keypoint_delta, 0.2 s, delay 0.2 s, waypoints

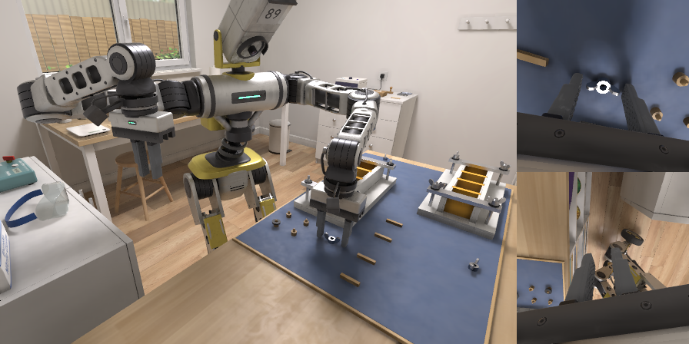R -219 251 537, 0 100 0, -93 0 36, 22. L 177 426 555, 0 100 0, -81 0 58, 50. Base. Camera 452, 0 42 91, 100 -1 0

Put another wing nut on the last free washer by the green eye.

R500500500500500500500500500 L500500500540499471460500529
